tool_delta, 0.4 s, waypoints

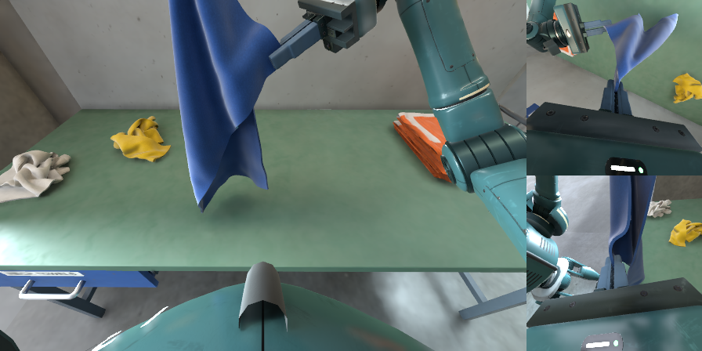R 21 90 335, -82 49 -29, -34 -1 94, 3. L -92 -79 371, 39 88 29, -92 39 5, 3. Base. Head 0 45. Camera 1286, 0 71 71, 100 0 0

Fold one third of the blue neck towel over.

R499511469482483502497 L487507508497490469497 B500500500 E500500
